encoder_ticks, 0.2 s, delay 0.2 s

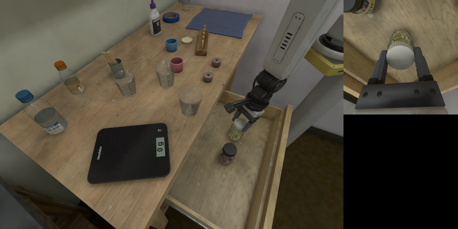R joints -18 48 134 0 -15 0, 411 96 103, 22 7 -97, 30 -95 0, 43. Camera 685 395 599, -5 -61 -79, -99 15 -5
1848,2592,3571,2046,1879,2053,43

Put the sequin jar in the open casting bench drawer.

1847,2613,3561,2046,1868,2053,33
